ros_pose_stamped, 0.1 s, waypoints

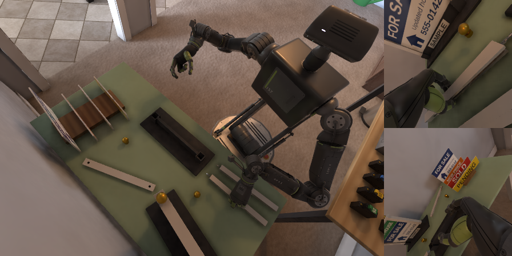R 391 -321 257, 45 86 -23, 77 -51 -39, 52, tips 15 13 124, 24 81 125, 6 81 125, -10 40 66, -21 39 59. L 451 259 19, -10 33 -94, -96 -27 0, 21, tips 15 -27 125, 24 -63 126, 7 -63 126, -10 -40 66, -22 -39 59. Base. Camera 753 171 961, -31 -31 -90, -83 56 10
right_pose: {position: {x: 0.3910, y: -0.3212, z: 0.2573}, orientation: {x: -0.742, y: -0.258, z: -0.452, w: 0.423}}
right_gripper: {position: 0.0522}
right_thumb: {thumb_x: 0.0150, thumb_y: 0.0133, thumb_z: 0.1243}
right_index: {index_x: 0.0236, index_y: 0.0805, index_z: 0.1254}
right_middle: {middle_x: 0.0060, middle_y: 0.0806, middle_z: 0.1252}
right_ring: {ring_x: -0.0097, ring_y: 0.0400, ring_z: 0.0661}
right_little: {little_x: -0.0214, little_y: 0.0388, little_z: 0.0591}
left_pose: {position: {x: 0.4514, y: 0.2586, z: 0.0187}, orientation: {x: -0.784, y: 0.595, z: 0.141, w: 0.106}}
left_gripper: {position: 0.0212}
left_thumb: {thumb_x: 0.0154, thumb_y: -0.0272, thumb_z: 0.1250}
left_index: {index_x: 0.0239, index_y: -0.0634, index_z: 0.1259}
left_middle: {middle_x: 0.0067, middle_y: -0.0633, middle_z: 0.1259}
left_ring: {ring_x: -0.0098, ring_y: -0.0400, ring_z: 0.0658}
left_little: {little_x: -0.0216, little_y: -0.0391, little_z: 0.0592}
base: {forward: 0.0000, left: 0.0000, turn_left: 0.000}

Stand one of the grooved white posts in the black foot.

right_pose: {position: {x: 0.3910, y: -0.3213, z: 0.2572}, orientation: {x: -0.741, y: -0.258, z: -0.453, w: 0.423}}
right_gripper: {position: 0.0538}
right_thumb: {thumb_x: 0.0151, thumb_y: 0.0120, thumb_z: 0.1242}
right_index: {index_x: 0.0238, index_y: 0.0804, index_z: 0.1253}
right_middle: {middle_x: 0.0060, middle_y: 0.0810, middle_z: 0.1251}
right_ring: {ring_x: -0.0098, ring_y: 0.0401, ring_z: 0.0668}
right_little: {little_x: -0.0215, little_y: 0.0386, little_z: 0.0589}
left_pose: {position: {x: 0.4512, y: 0.2585, z: 0.0182}, orientation: {x: -0.783, y: 0.598, z: 0.134, w: 0.107}}
left_gripper: {position: 0.0062}
left_thumb: {thumb_x: 0.0154, thumb_y: -0.0342, thumb_z: 0.1230}
left_index: {index_x: 0.0228, index_y: -0.0604, index_z: 0.1249}
left_middle: {middle_x: 0.0057, middle_y: -0.0603, middle_z: 0.1239}
left_ring: {ring_x: -0.0098, ring_y: -0.0404, ring_z: 0.0663}
left_little: {little_x: -0.0209, little_y: -0.0389, little_z: 0.0598}
